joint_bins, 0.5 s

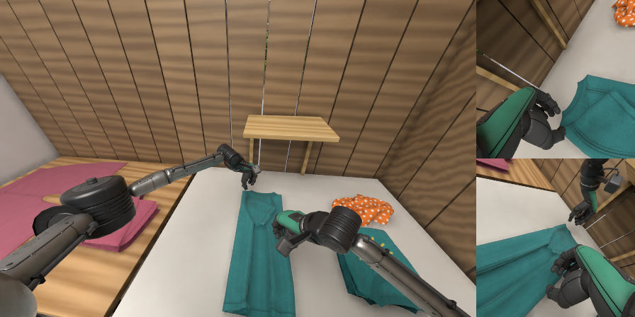R joints 29 40 -42 128 32 -79 29, 415 -71 886, -1 1 -100, 87 49 -1, 25, tips 15 29 123, 21 67 125, 4 69 125, -13 70 122, -28 72 109. L joints 77 23 -79 66 64 -51 14, 651 53 880, -1 1 -100, -86 51 1, 26, tips 15 -28 124, 21 -67 125, 4 -70 125, -12 -70 122, -28 -72 110. Torso joints 269. Base. Camera 135 14 1344, 83 13 -54, 15 -99 -1

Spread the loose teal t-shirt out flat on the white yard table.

163 102 127 58 149 141 88 80 128 128 128 128 128 128 128 128 128 128 128 128 128 128 128 126 120 130 108 141 129 103 78 128 128 128 128 128 128 128 128 128 128 128 128 128 128 128 128 128 128 128
